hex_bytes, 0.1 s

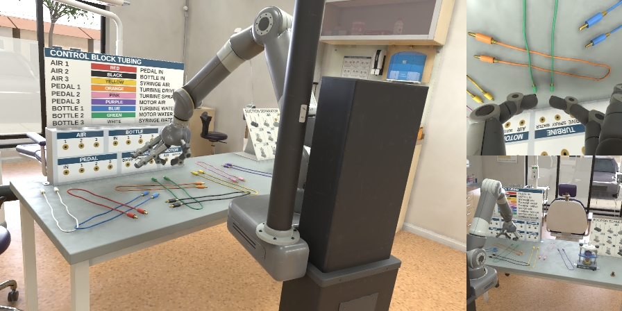R -221 357 1239, -25 94 25, -84 -9 -53, 19, tips 0 -24 158, 30 125 157, 0 19 160, -30 125 157. Base. Camera 1283, 2 24 97, 100 -10 0

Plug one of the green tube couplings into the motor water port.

7CF84184A7F17D57F7E508008177F38008008008008008008007F0802800800800
